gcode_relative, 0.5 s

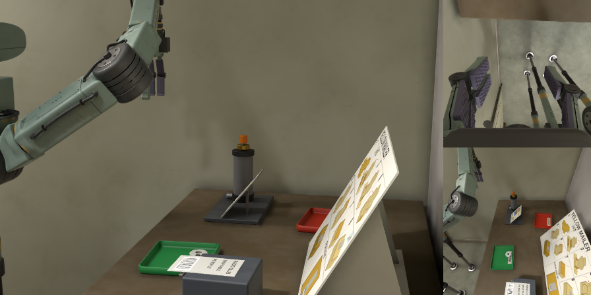R 448 353 1117, -1 0 -100, 13 -99 0, 76. Base. Camera 1170 -1225 1313, -32 93 -19, 95 32 0

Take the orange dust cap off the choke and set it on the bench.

G91 G1 X97.4 Y37.8 Z-28.8 A0.3 B-0.1 C10.7 S37.7
